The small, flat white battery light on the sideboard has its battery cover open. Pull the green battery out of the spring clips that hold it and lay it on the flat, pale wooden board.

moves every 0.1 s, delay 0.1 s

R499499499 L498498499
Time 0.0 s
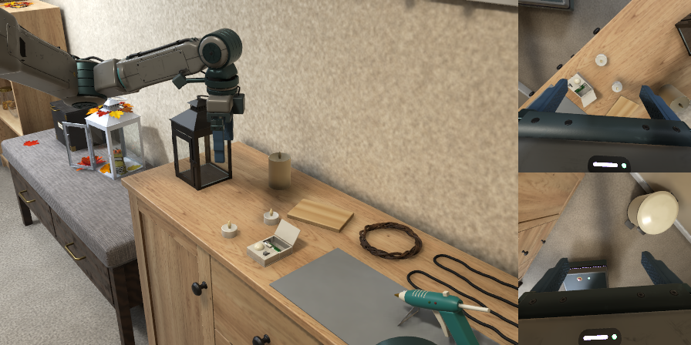C527 R528636316500600500490500401110e441605324 L481616508500600500510500599110e399587537

R499496499 L498496499
R499490499e501490500 L499489499e502494498
R499481500e501481500 L499481500e502486498
R498472500e502474500 L498472500e502478498
R498468499e502472500 L498468499e503475499
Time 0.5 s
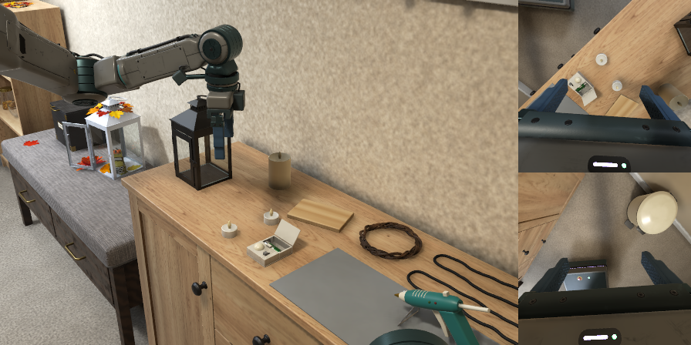C527 R528632316500600500490500400110e441600324 L481612508500600500510500599110e399582537

R498469499e502472500 L498469499e503476498
R499472499e502472500 L499471499e503477498
R499475499e501473500 L499474499e502478497
R499477499e501473500 L499476499e501479497
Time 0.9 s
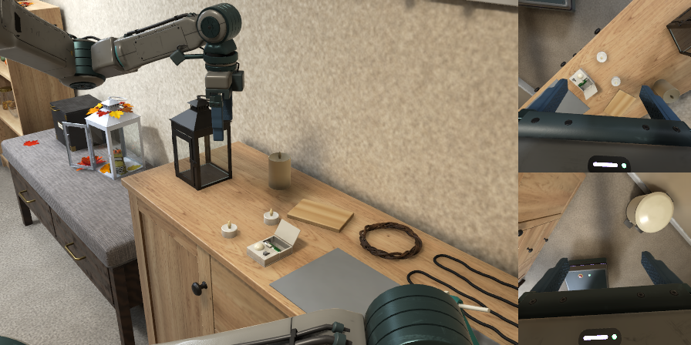C527 R528622316500600500490500400110e441591324 L481602508500600500510500599110e400573537

R499481499e500476500 L498481499e500482496
hold
hold
hold
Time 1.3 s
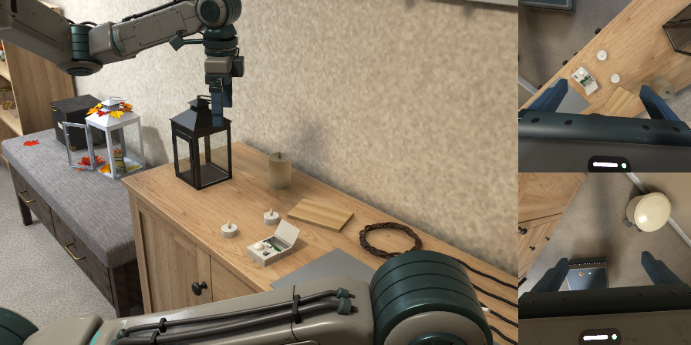C527 R528616316500600500490500400110e441585324 L481596507500600500510500599110e399568537

hold
hold
hold
L508504504499502499460
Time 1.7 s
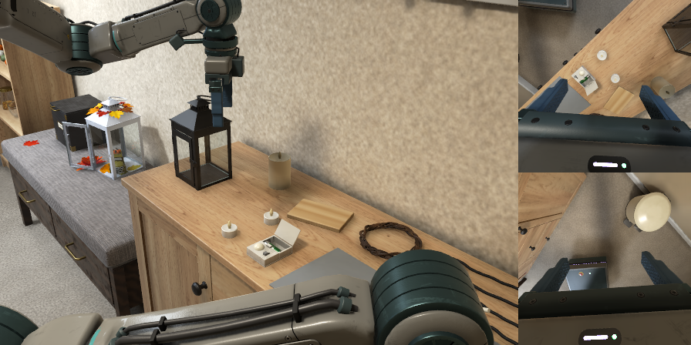C527 R528616316500600500490500400110e441585324 L481597507500600500510500599110e399568537

L519513508498505499460
L530525511496508500460
L537535510494511500500
L539542507494514501460
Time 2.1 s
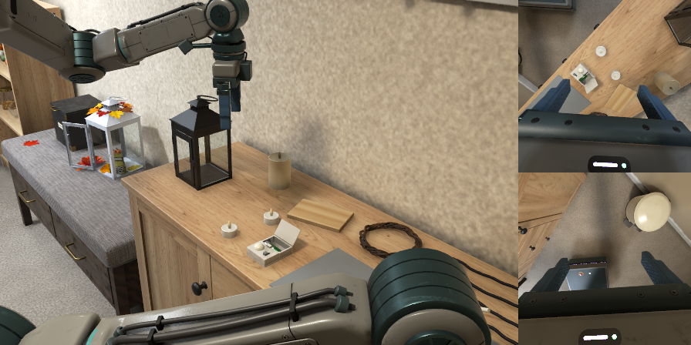C527 R528616316500600500490500401110e441585324 L488602511500600496516504599081e405576530

L537546501494516502460
L533548493494518503500
L528548485494519503500
L524546479493520504500
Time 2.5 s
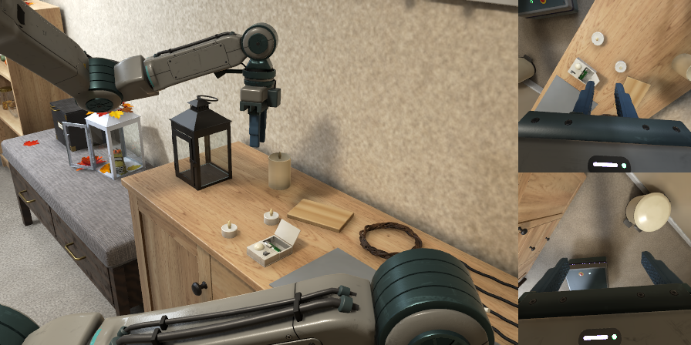C527 R528616316500600500490500400110e441585324 L501619511495599488535513593031e417586514

L521544473493520504500
L517540469493521504500
L514537466494521504500
L511533463494520504500
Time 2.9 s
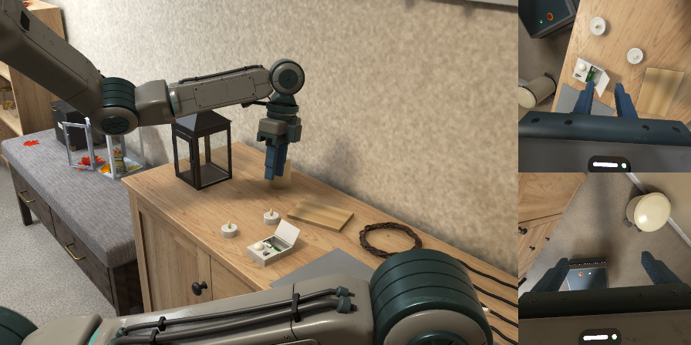C527 R528616316500600500490500400110e441585324 L509635502485597481555524580031e428591499

L509529462494519504500
L506522467495517504500
L504515474496513503500
L501507484498508501500
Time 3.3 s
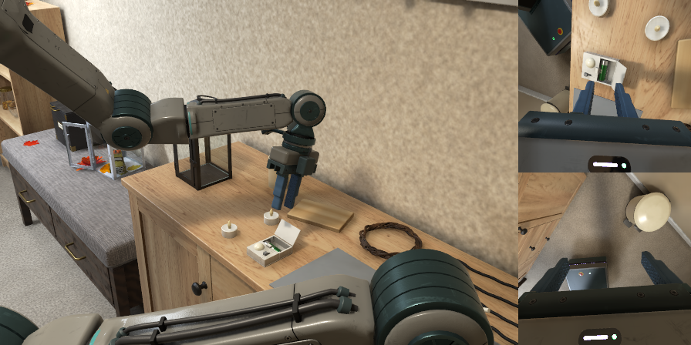C527 R528616316500600500490500400110e441585324 L512645490475595478570533563031e436591487

L499502493499503500500
hold
hold
hold
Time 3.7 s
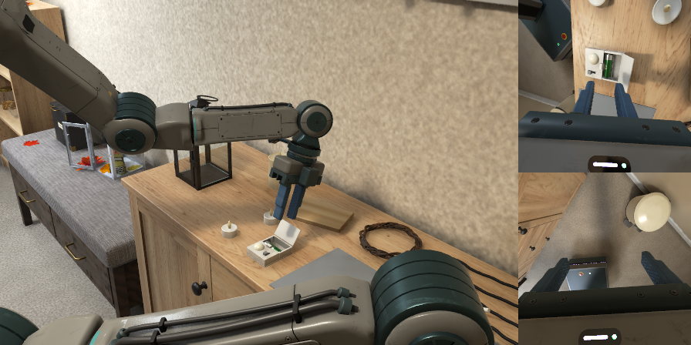C527 R528616316500600500490500400110e441585324 L513647487474594478573534560031e437592486

hold
hold
L499498498
L498497498
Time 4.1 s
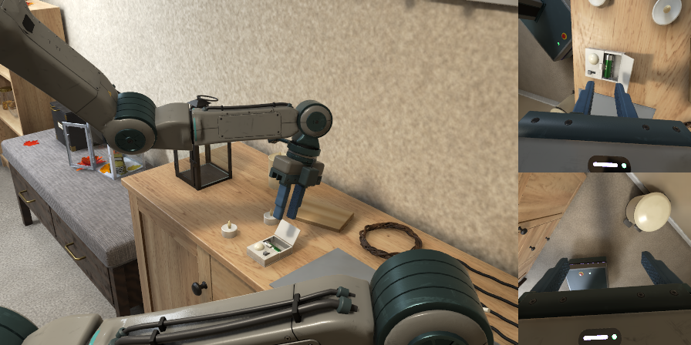C527 R528616315500600500490500401110e441585324 L513647487474594478573534560031e437592486

hold
hold
hold
L496509498
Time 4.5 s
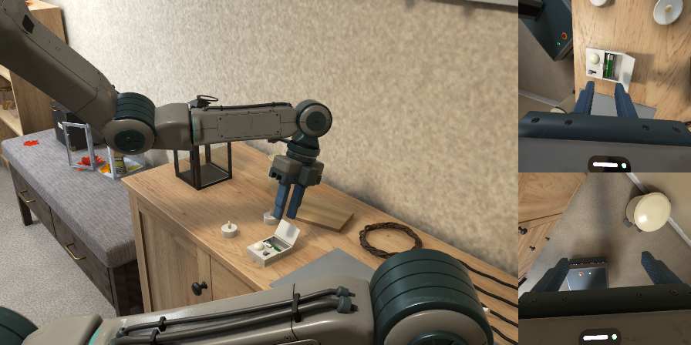C527 R528616316500600500490500400110e441585324 L512647487474594478573534560031e437592486

L494520497
L491529494
L491530493
L491527493
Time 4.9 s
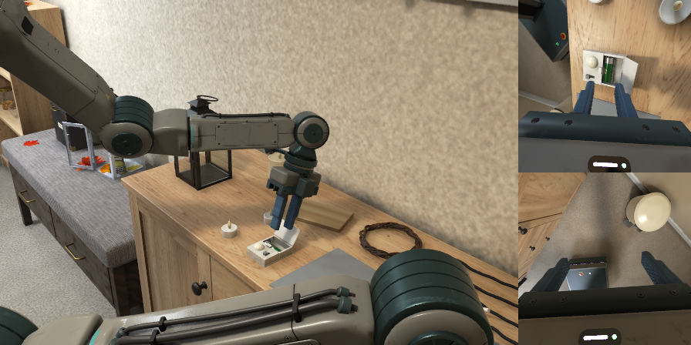C527 R528616316500600500490500400110e441585324 L510656486474594478573534560031e435594484

L492523494
L493517495
L494513496
L496509497500500500500
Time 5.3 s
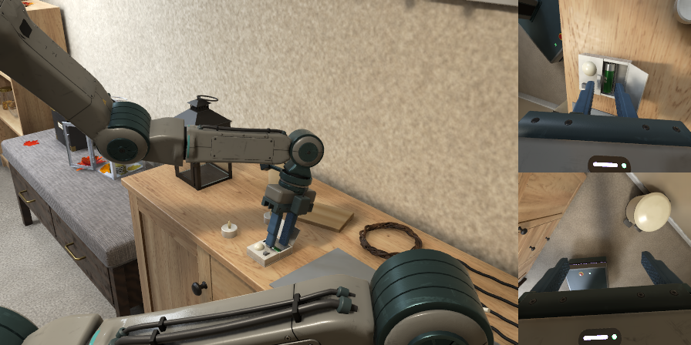C527 R528616316500600500490500400110e441585324 L508663484474594478573534560031e434596483

L497506498
L498502499499500501500
L498500499498500502484
L498500499498500502500
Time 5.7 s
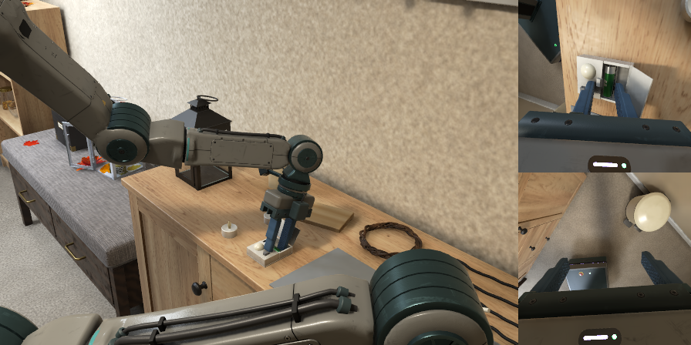C527 R528616316500600500490500400110e441585324 L508665483473593477572536559031e435595482

R499499500 L498499499498500502500
hold
L498499499500500500500
L498500500501500499500
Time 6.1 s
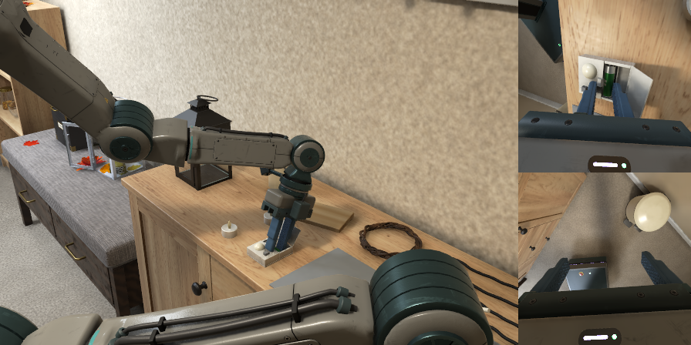C527 R528616316500600500490500401110e441585324 L508665483471593476572538559022e436594482

L499501500502500498500
L499500500504500496500
L499500500505500494500
L499500500505500494500
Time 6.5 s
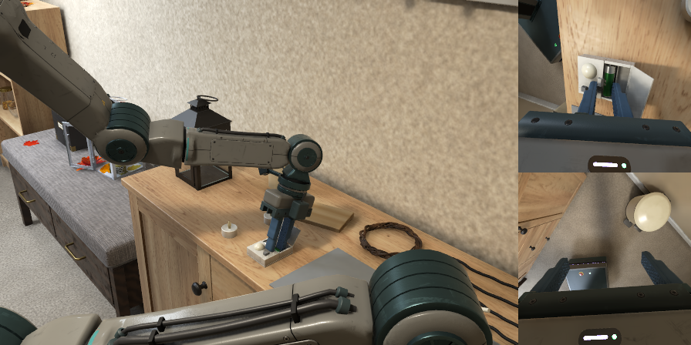C527 R528616316500600500490500400110e441585324 L508664483476595479573532560022e432597482

L498500500503500496510
L498500500502500498505
hold
L498501500501500500500
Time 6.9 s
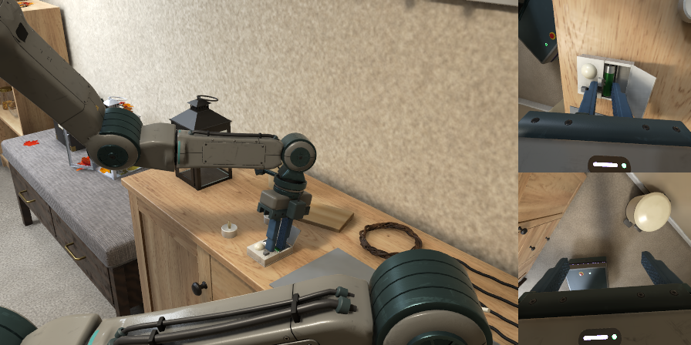C527 R528616316500600500490500400110e441585324 L508664483480596482575527561030e429598482

L499500499
hold
L499500499499500501500
L499500499496500504500
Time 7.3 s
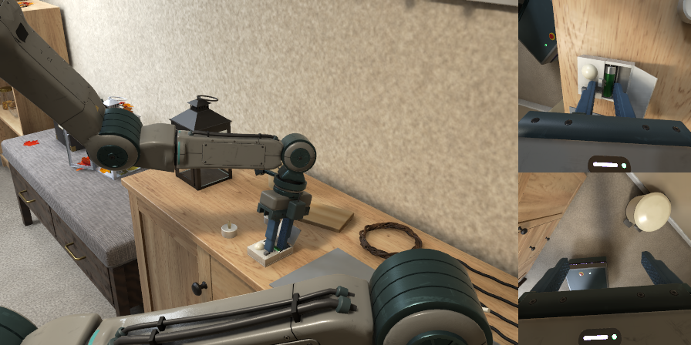C527 R528616316500600500490500400110e441585324 L508664483479596482575527561026e430598482

L498501499494500507500
L498501499495500506500
L499500500497500504488
L499500500498500502500
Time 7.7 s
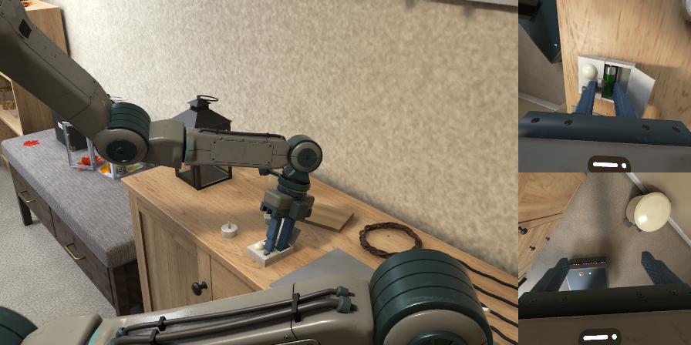C527 R528616316500600500490500400110e441585324 L508665483472593477572536559027e435595482

L499500500499500502500
hold
L499501499500500500500
L499501499501500499500
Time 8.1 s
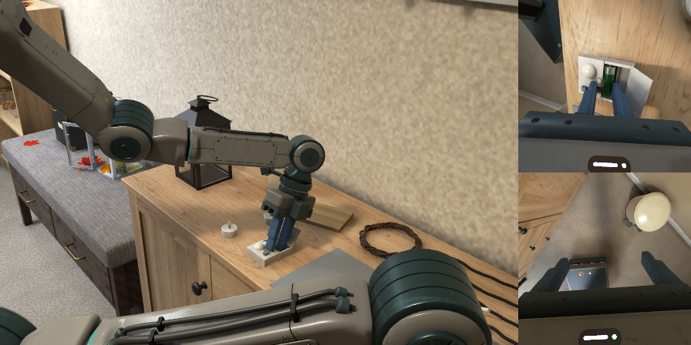C527 R528616316500600500490500400110e441585324 L508665483471593476572538558022e436594482

L499500499502500497500
L499500500506500493500
L499499500508500490500
L498499500508500491500
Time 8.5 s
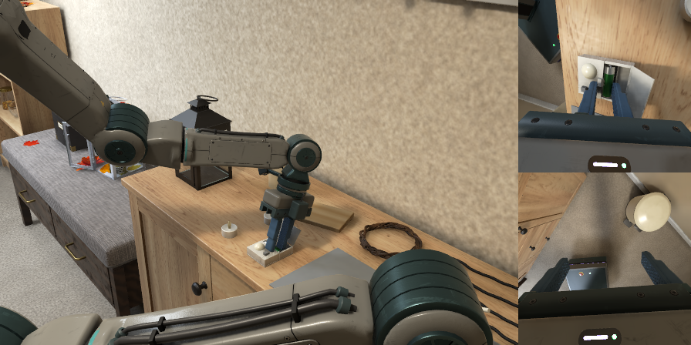C527 R528616316500600500490500400110e441585324 L508664483478596481574529560021e431598482

L498500499505500494510
L498500499503500497506
hold
hold
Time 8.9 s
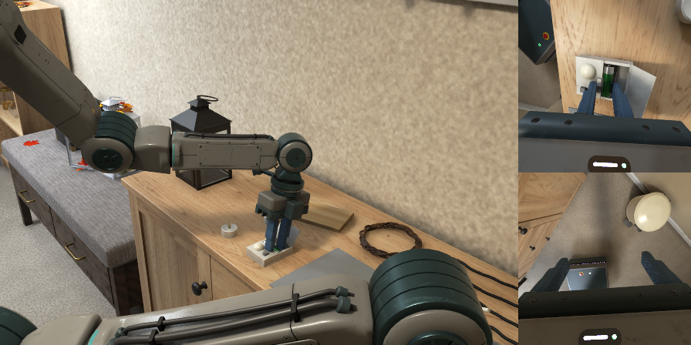C527 R528616316500600500490500400110e441585324 L507664483483598486576522561029e427600482

hold
L499500500
L499500500499500501500
L499501500495500506500
L499502500491500511500
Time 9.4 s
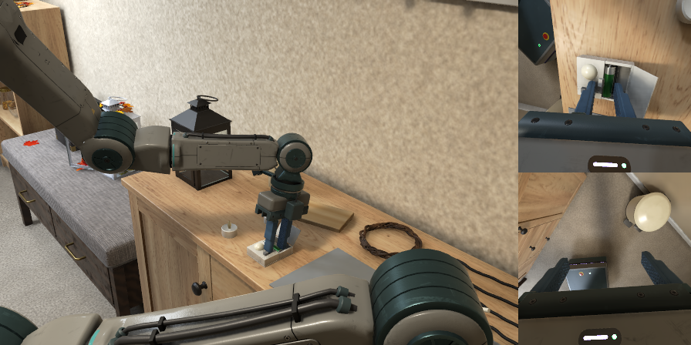C527 R528616316500600500490500400110e441585324 L508664483482597485576523561027e428599482

L499501500492499510500
L499501499495500506486
L499500500498500503500
L499500500499500502500
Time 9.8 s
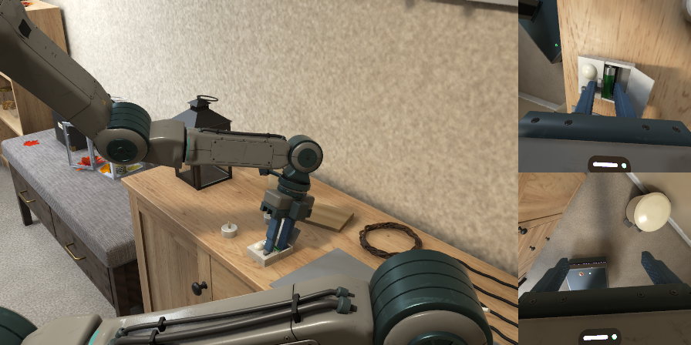C527 R528616316500600500490500400110e441585324 L508665483472593477572536559027e435595482

hold
L499500499500500500500
L498501499501500498500
L498500500502500497500
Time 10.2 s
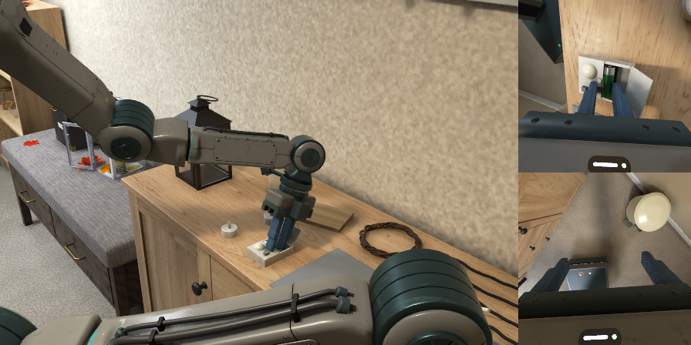C527 R528616316500600500490500400110e441585324 L508665483471593476572538559022e436594482

L499500500505500493500
L499500500508500490500
L498500500508500490500
L498500499505500494510
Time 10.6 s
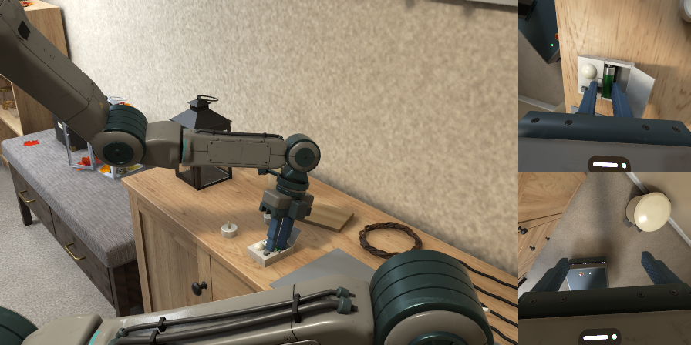C527 R528616316500600500490500400110e441585324 L508664483479596483575527561021e429599482

L498500499503500497506
hold
hold
hold
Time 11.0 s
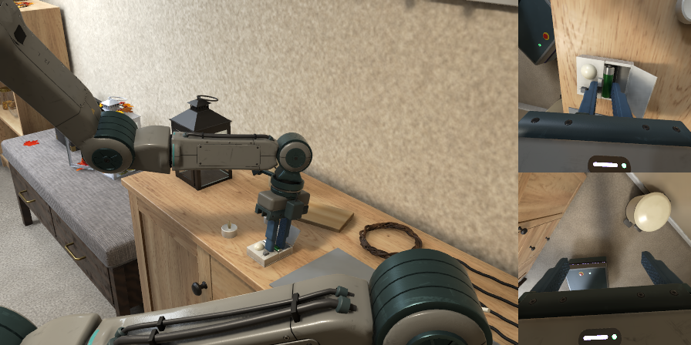C527 R528616316500600500490500400110e441585324 L508664483483598486576522562028e427600482

hold
L499499500499500501500
L499493500497500504500
L498487501494500507500
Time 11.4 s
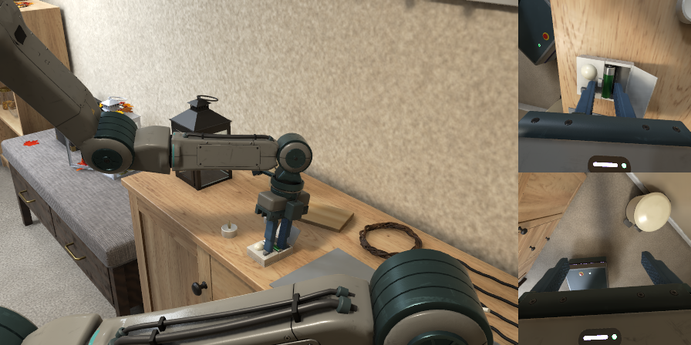C527 R528616316500600500490500400110e441585324 L507664483482597485575523561027e428600482

L496483504493500508500
L493485507492503508500
L493490506489520501500
L496494503486540494500
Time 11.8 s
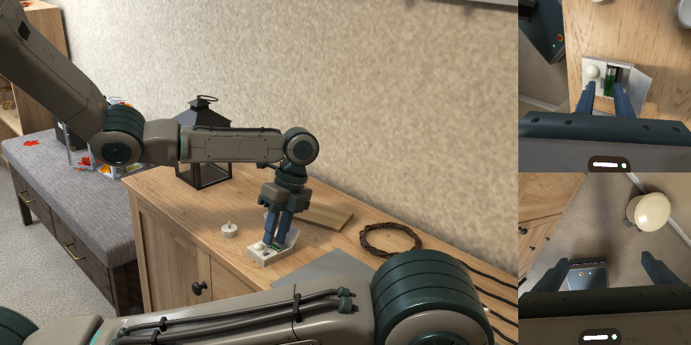C527 R528616316500600500490500400110e441585324 L506660485473594477574535557027e432596485

L498497500483553488500
L499498499482558485528
L499498499481559485500
L499498499481559485500
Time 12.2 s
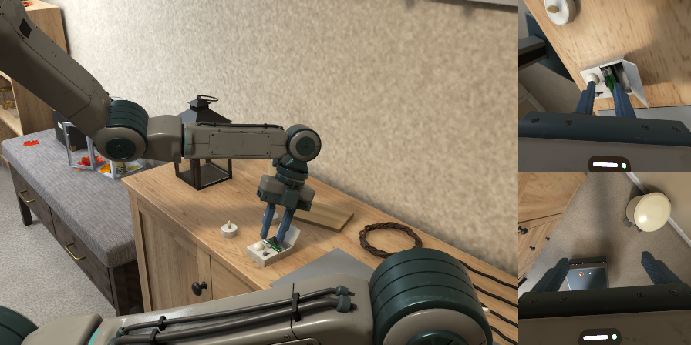C527 R528616316500600500490500400110e441585324 L506659485471593476596528495027e432595485

L499498500481559485500
L499498499483556485500
L499498499488539489500
L498498499494520494500
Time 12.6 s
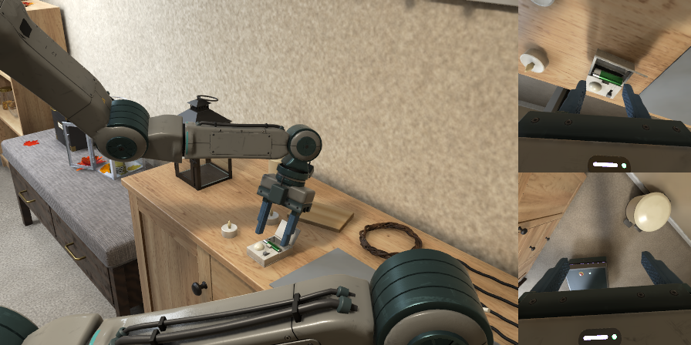C527 R528616316500600500490500400110e441585324 L506659485471592476571504430055e433595485

hold
hold
hold
hold
hold
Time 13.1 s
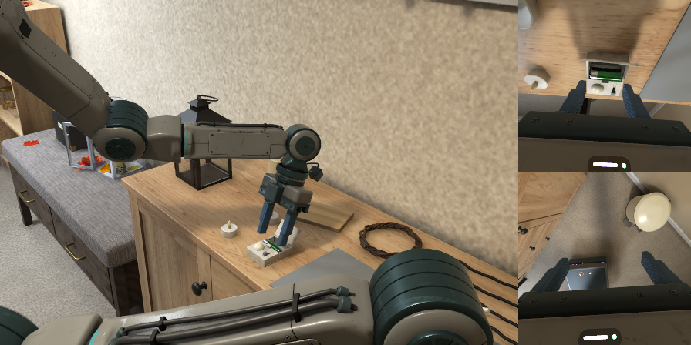C527 R528616316500600500490500400110e441585324 L506659485471593476563500423055e432595485

L498504498500501500500
L497509497500502500500
L497511497500502500500
L498509498
hold
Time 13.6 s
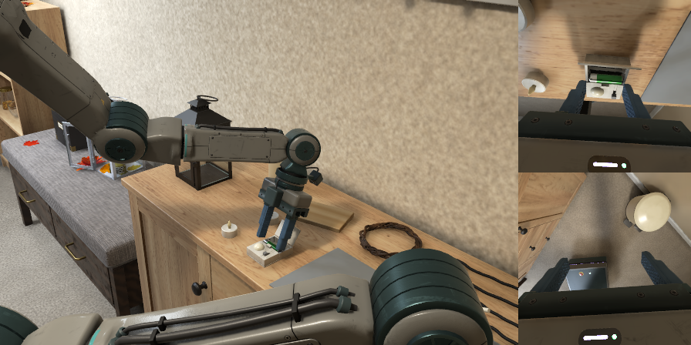C527 R528616316500600500490500400110e441585324 L505662485470592476562500422055e433596484

L499501499500500500486
L499501499501500499500
hold
L499501499501500499500
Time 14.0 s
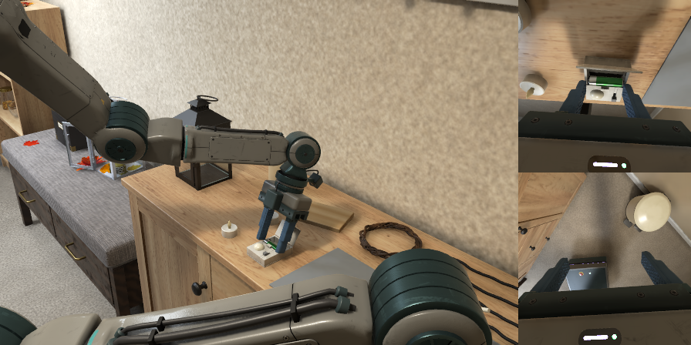C527 R528616316500600500490500400110e441585324 L505663485471593477562500421049e433596484

hold
L499501499501500499500
L499501499502500497500
L499502499505500494500
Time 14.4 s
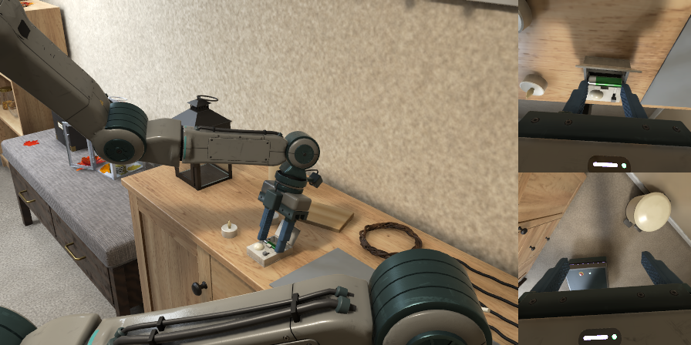C527 R528616316500600500490500400110e441585324 L505663485472593478562500421049e432596484

L498502499508500490500
L498502499510500486500
L497502499512500484500
L498502499513500483500
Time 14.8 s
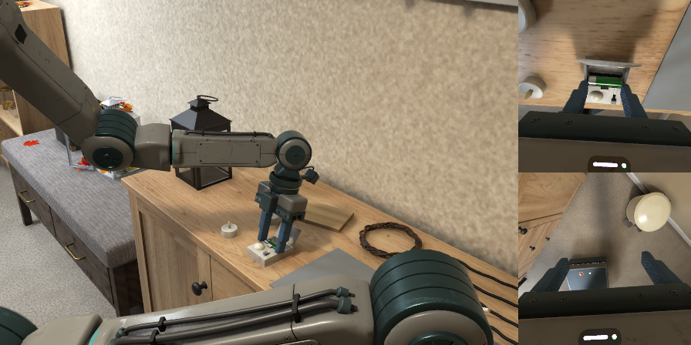C527 R528616316500600500490500401110e441585324 L505663485484598487562500421049e422602484

L498501499514500482500
L498500499514500482500
L498500499514500482500
L498499499513500482500
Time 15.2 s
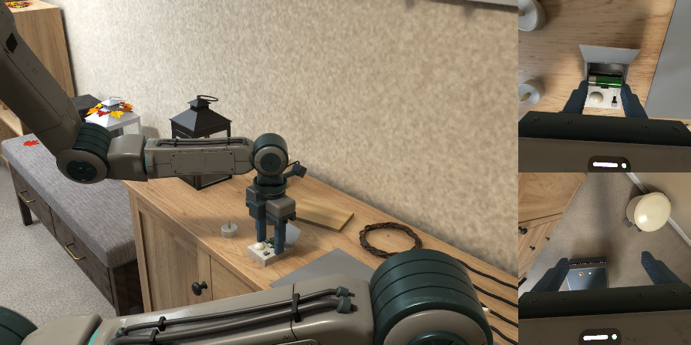C527 R528616316500600500490500400110e441585324 L505663485506600504562500421049e410608482

L498499499513500483500
L498499499512500484500
L498499499511500486500
L499497499507500490500
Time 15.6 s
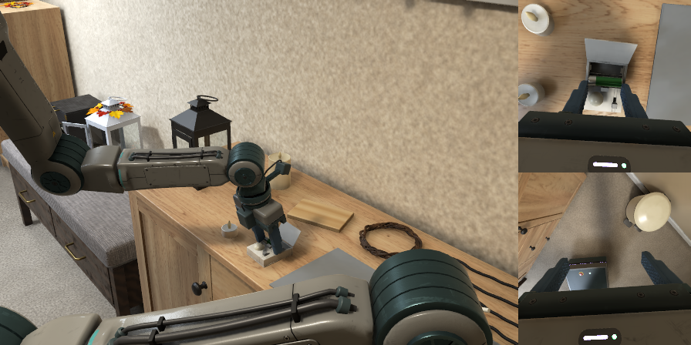C527 R528616316500600500490500400110e441585324 L505663485525595520561500421049e399612478

L500495500
L501488501
L501481501
L500476501
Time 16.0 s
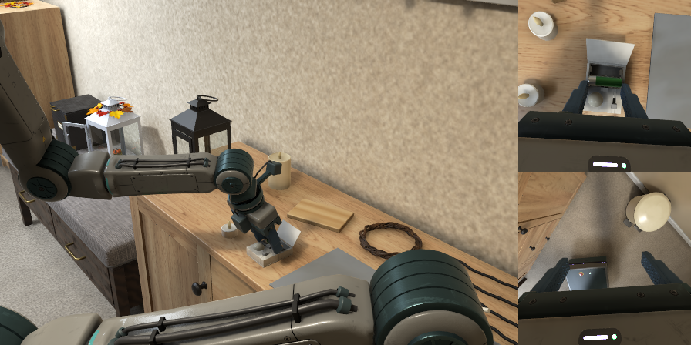C527 R528616316500600500490500400110e441585324 L505661485531592524561499421049e397613478

L499477500
L499483500
hold
hold
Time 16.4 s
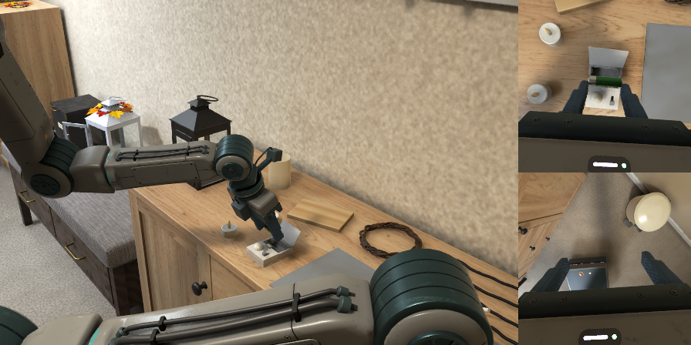C527 R528616316500600500490500400110e441585324 L505654485532592524561499421049e398612480

hold
L506493508500500501500
L513487517499500502500
L523483529498500502500
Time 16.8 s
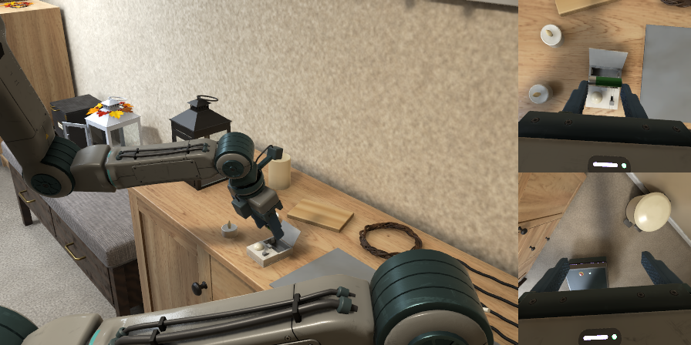C527 R528616316500600500490500400110e441585324 L507653486531592524561500421049e401611482

L530484538498500503500
L534488544498500503500
L536493545498500503500
L535500545497500502500
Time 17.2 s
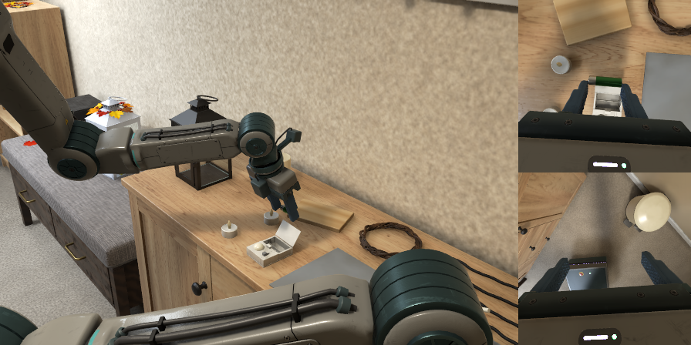C527 R528616316500600500490500400110e441585324 L517649500527594521561500421049e414603490

L534507543497500503500
L532517541498500503500
L529525537498500502500
L521528527499500502500
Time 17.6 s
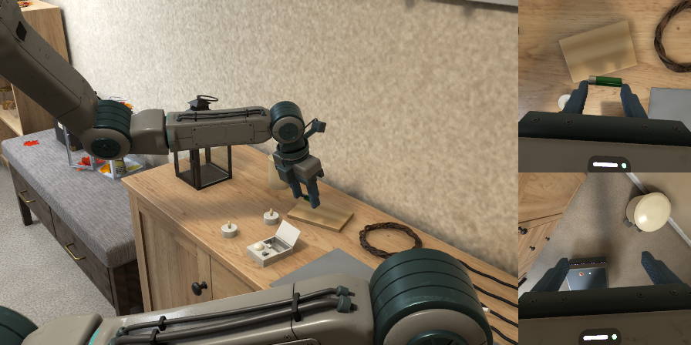C527 R528616316500600500490500401110e441585324 L530653515523596518561500421049e429594492

L513526517499500501500
L506516507
L501507502500500500500
hold
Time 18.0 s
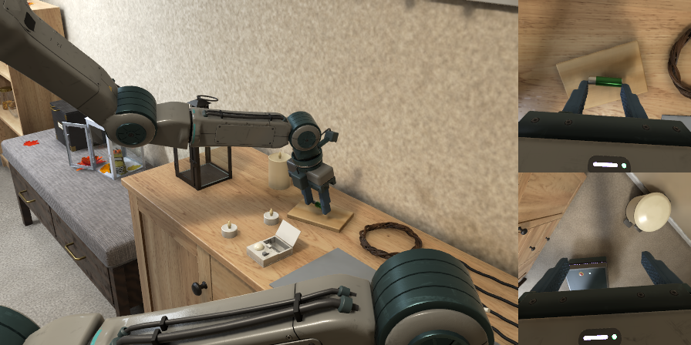C527 R528616316500600500490500400110e441585324 L535661522522596516562499421049e436590491

hold
hold
hold
L499500499
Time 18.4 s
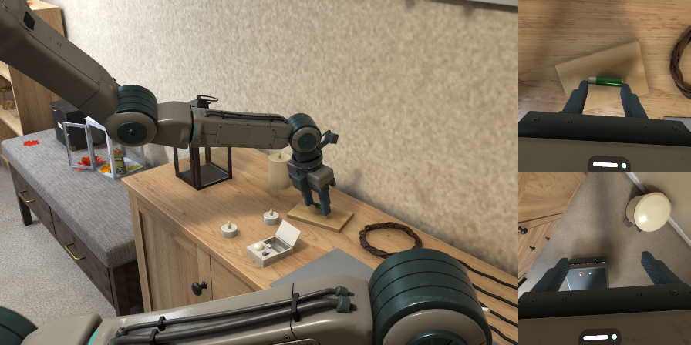C527 R528616316500600500490500401110e441585324 L535662522521596516562500421049e437590491

L499502499
L499503499
L499503499
L498504499
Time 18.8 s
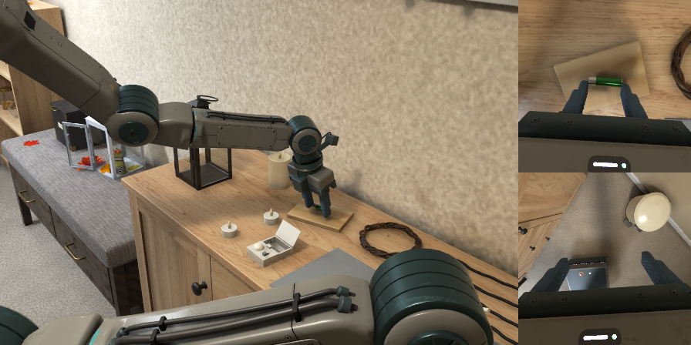C527 R528616316500600500490500401110e441585324 L535663522522596516562500421049e437589490

L498504499
L499498499
hold
hold
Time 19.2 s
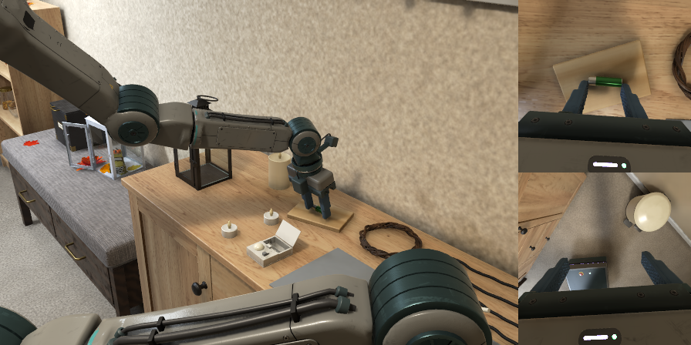C527 R528616316500600500490500400110e441585324 L535664521522596516562500421049e438589490

hold
hold
L498498499
L498498499500500500515
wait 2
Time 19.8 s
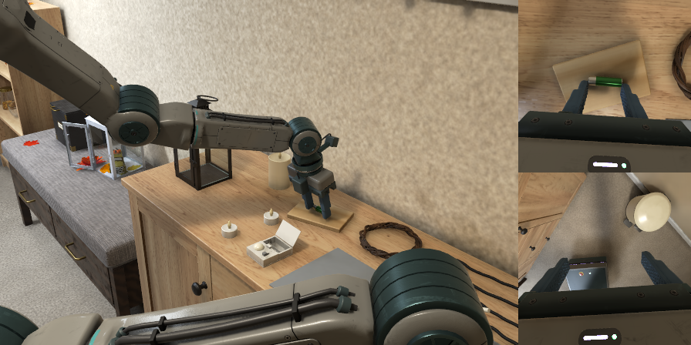C527 R528616316500600500490500400110e441585324 L535664521522596516562500421049e437589490

hold
hold
hold
hold
L498493499
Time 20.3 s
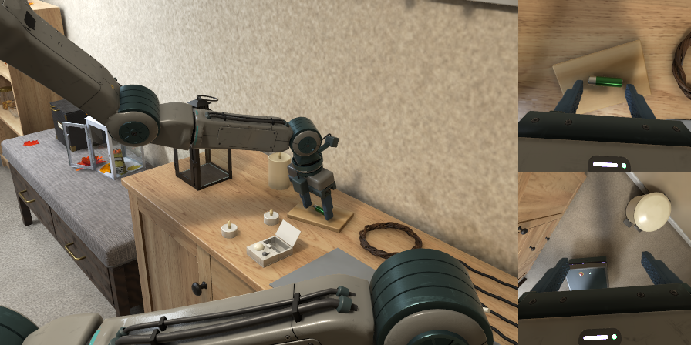C527 R528616316500600500490500400110e441585324 L535664522521596516562500421064e438589490

L497488499
L496475498
L495461496
L494453496
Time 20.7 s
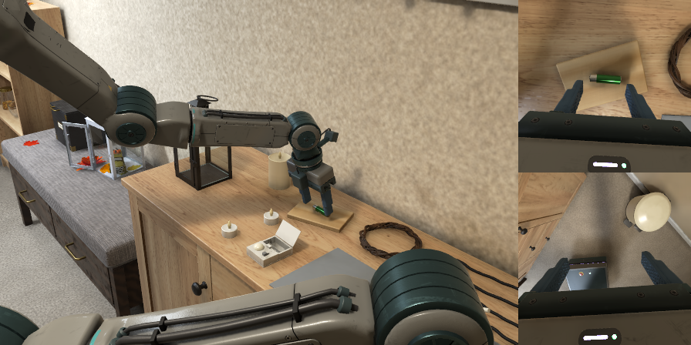C527 R528616316500600500490500400110e441585324 L534657521522596516562499421064e434591492

L493453495
L494465496
L497480498
hold
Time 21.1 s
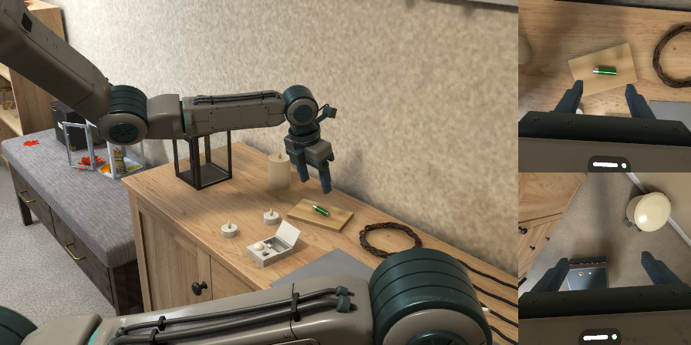C527 R528616316500600500490500400110e441585324 L533644520522596516561500421064e431591496

L500497499
hold
hold
hold
hold
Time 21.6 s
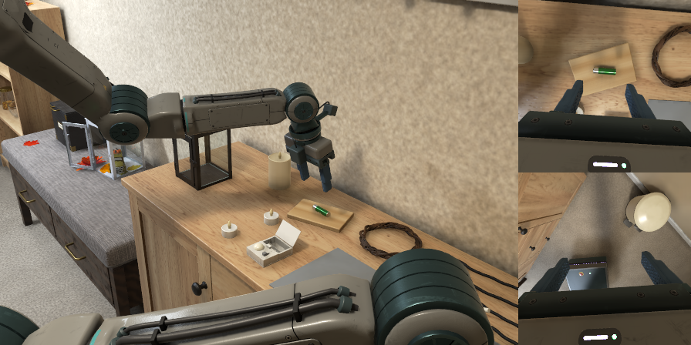C527 R528616316500600500490500400110e441585324 L533644520521596516562500421064e431591496

hold
hold
hold
hold
